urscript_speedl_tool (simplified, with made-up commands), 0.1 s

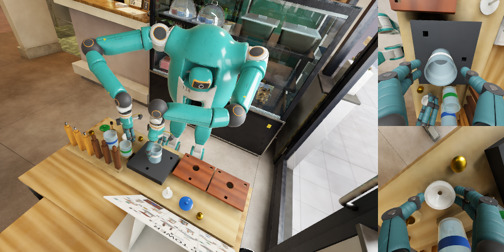R -220 715 657, 1 100 0, 56 0 -83, 55, tips 0 -39 146, 12 33 147, -12 32 147. L -56 637 526, -1 100 1, -44 0 -90, 79, tips 0 48 146, 12 -47 147, -12 -47 147. Base. Camera 751, 10 67 74, 99 -15 0

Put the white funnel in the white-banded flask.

right: speedl(in_tool([0.009, 0.012, -0.139, 0.00, 0.00, 0.18]), a=5)
right: rq_move(178)
right: set_thumb([0.000, 0.050, -0.013])
right: set_index([0.000, -0.031, -0.010])
right: set_middle([0.000, -0.027, -0.009])
left: speedl(in_tool([0.000, -0.001, -0.080, 0.00, 0.00, 0.00]), a=5)
left: rq_move(11)
left: set_thumb([0.000, 0.123, 0.001])
left: set_index([0.000, -0.092, 0.002])
left: set_middle([0.000, -0.092, 0.002])
set_base([0.000, 0.000, 0.00])
